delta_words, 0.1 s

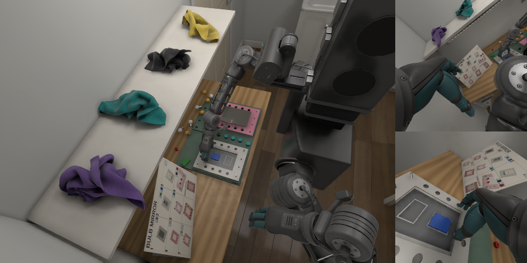R -65 1174 602, 0 100 -1, -42 -1 -91, 70, tips 15 4 124, 24 89 125, 7 89 125, -10 40 66. L 140 676 120, 0 100 0, 93 0 -36, 96, tips 15 12 123, 21 -106 124, 4 -106 125, -13 -107 122. Base. Camera 1250, -9 84 54, 99 11 0

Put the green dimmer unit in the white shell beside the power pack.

R left 67 up 6 near 5 cw 8 open 1t500500500i500501500m500500500r500500500 L right 0
